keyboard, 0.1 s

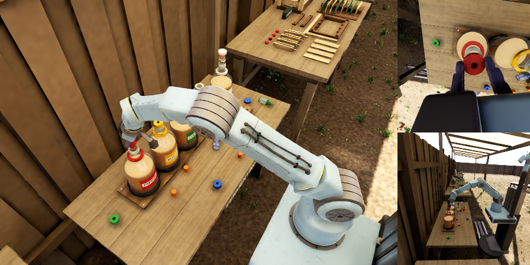R -273 738 628, -33 94 9, 25 0 97, 35. Base. Camera 1050, -2 74 67, 100 3 0

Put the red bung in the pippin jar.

> f3 w1 x13
